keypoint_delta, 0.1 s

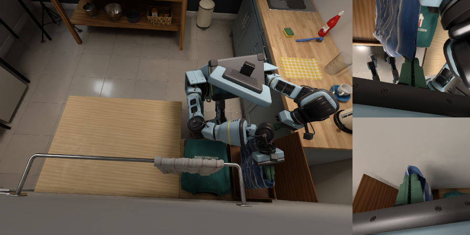R 437 739 57, 22 54 -82, -98 15 -16, 2. L 460 701 263, -43 89 -10, -90 -42 12, 3. Base. Camera 1131, 3 91 42, 100 -4 0

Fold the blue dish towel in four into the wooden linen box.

R498503497494501499503499501 L498502499503501500494497501 B500500500
